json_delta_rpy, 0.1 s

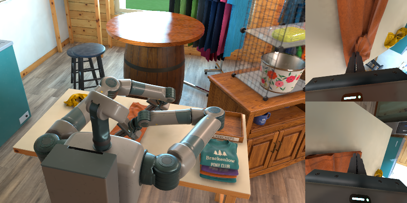R 433 113 22, 4 70 -71, 5 71 70, 3. L 728 -4 33, 34 57 -75, -17 82 55, 4. Base. Camera -658 -340 1045, 82 18 -55, 23 -97 2

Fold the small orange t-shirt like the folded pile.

{"left": {"position": {"x": 0.3, "y": 0.0, "z": -0.3}, "grip": 0.02}}
